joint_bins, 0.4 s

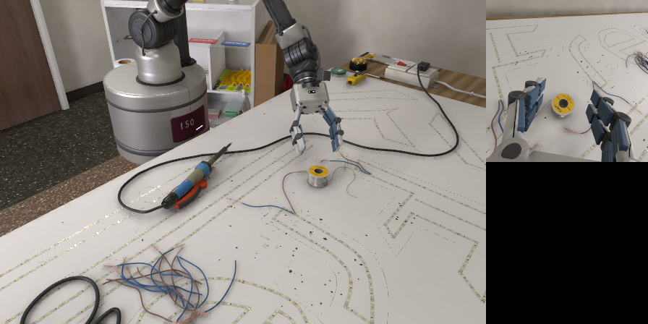R joints -15 43 103 -96 42 -42, 653 -10 98, 62 -52 -59, -64 -77 0, 79. Torso joints 36. Camera 1053 -728 585, -56 62 -56, 74 67 -1

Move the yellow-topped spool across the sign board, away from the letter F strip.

135 146 117 113 125 140 145 128
